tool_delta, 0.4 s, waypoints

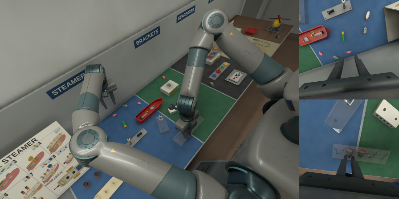R 127 766 376, 9 99 -8, 71 -1 70, 17. L -303 649 536, -8 99 9, -83 -2 -56, 44. Base. Camera 786, -8 76 65, 99 11 0

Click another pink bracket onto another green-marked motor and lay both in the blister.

R498501480500500501500 L497499505 B500500500
